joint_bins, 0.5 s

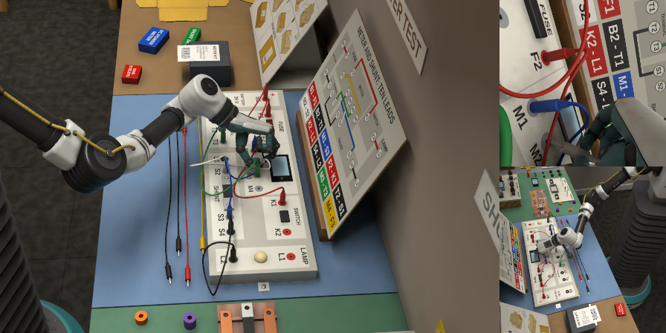R joints 2 45 74 -8 -74 44, 325 -690 60, -42 -39 -82, 59 -80 8, 0, tips 17 36 106, 19 56 108, 7 45 62, -10 44 56, -22 42 51. Torso joints 462. Base. Camera -770 -922 1131, 70 17 -69, 27 -96 3

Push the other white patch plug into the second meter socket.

128 128 128 128 128 128 1 128 128 128 128 128 128 128 128 128 128 128 128 128 128 128 128 128 128 128
